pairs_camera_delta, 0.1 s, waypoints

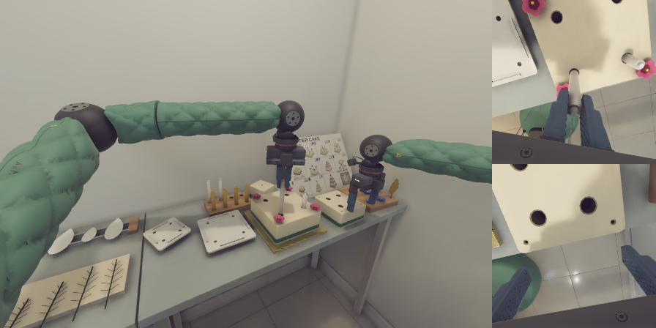R 418 145 659, 0 94 35, 91 -15 39, 108. L 118 64 582, 0 94 35, 100 3 -8, 15. Base. Head 4 20. Camera 466, 0 -94 -35

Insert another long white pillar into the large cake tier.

R: position x=-1 y=+0 z=+0 rotation rx=+0.4 ry=+0.5 rz=+0.3 | L: position x=+2 y=+5 z=+2 rotation rx=-0.1 ry=+0.5 rz=+0.0 grip=-4 | base forward=+0 left=+0 turn_left=+0.0 | head pan=-0.4 tilt=+0.2
